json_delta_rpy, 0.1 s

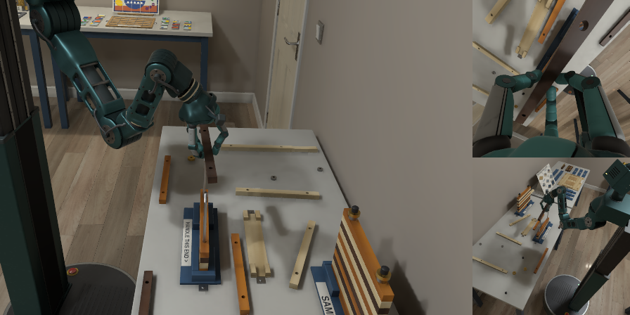R 508 -207 299, 13 3 -99, -97 -18 -14, 21, tips 0 -25 153, 13 8 149, -13 8 149. Base. Camera 607 -1208 864, -1 87 -50, 100 5 6

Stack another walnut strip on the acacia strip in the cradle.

{"arm": {"position": {"x": -5.1, "y": -6.3, "z": -5.9}, "rotation": {"roll": -0.2, "pitch": 1.4, "yaw": -1.2}, "grip": 0.04}}
